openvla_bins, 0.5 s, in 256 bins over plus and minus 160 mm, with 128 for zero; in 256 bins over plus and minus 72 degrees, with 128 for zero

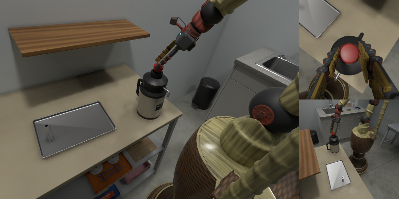R 48 -165 752, -62 51 60, 22 -62 75, 42. Base. Camera 1454, 16 -74 -65

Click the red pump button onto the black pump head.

126 138 137 128 128 128 53 128 128 128
